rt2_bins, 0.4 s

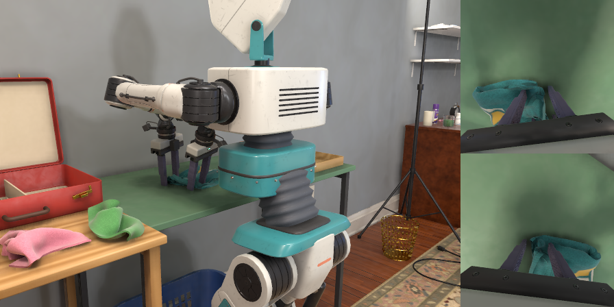R 502 26 18, 8 -10 -99, 25 -96 12, 56. L 385 -8 20, 31 -3 -95, -23 97 -11, 57. Base. Camera -720 856 421, 72 -67 -20, -68 -73 0

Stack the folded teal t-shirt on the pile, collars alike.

0 128 126 128 129 127 128 170 129 125 128 127 128 129 170 128 128 128
